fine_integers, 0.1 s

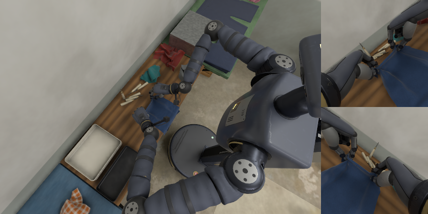R 508 5 61, 26 24 -93, 92 23 32, 0, tips 17 43 124, 24 55 126, 6 54 125, -10 43 56, -22 42 51. L 507 124 60, 22 -28 -93, -87 37 -32, 0, tips 17 -44 123, 25 -55 126, 6 -51 125, -10 -43 56, -22 -42 51. Base. Camera 311 347 876, 14 -35 -92, -85 -52 7
50763,468,6086,18249,24133,5496,0,1663,4304,12359,2387,5479,12573,559,5354,12549,-980,4319,5596,-2214,4184,5090,50661,12373,5986,-16447,25739,-5682,0,1711,-4362,12330,2455,-5540,12617,603,-5119,12454,-994,-4330,5572,-2177,-4168,5094,0,0,0

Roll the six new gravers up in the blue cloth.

51528,376,6059,18155,24007,5809,0,1563,5104,12059,2287,4779,12373,559,4855,12249,-988,4336,5575,-2188,4184,5088,51513,12381,5980,-16287,25615,-5882,10,1611,-5162,12030,2255,-4740,12317,603,-4719,12254,-1033,-4289,5564,-2108,-4080,5153,2,2,2
